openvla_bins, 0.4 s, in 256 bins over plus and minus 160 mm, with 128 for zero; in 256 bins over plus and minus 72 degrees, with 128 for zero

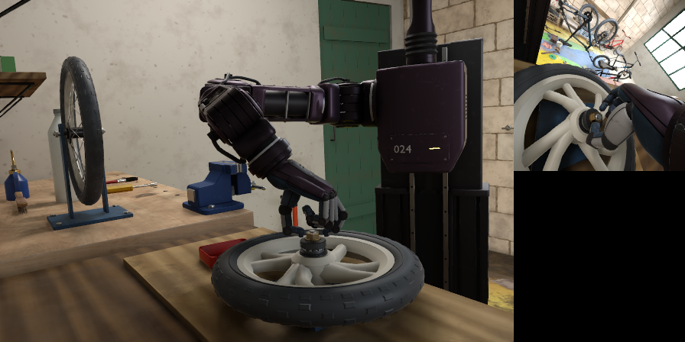R 80 95 584, 7 99 13, 99 -5 -13, 14, tips 14 21 90, 14 58 92, 5 37 62, -8 34 55, -18 33 50. Base. Camera 278, -6 -99 -12

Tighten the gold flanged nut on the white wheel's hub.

128 127 129 128 126 128 42 128 128 128 128 128 128 128 128 128 128 128 128 128 128 128 128 128 128
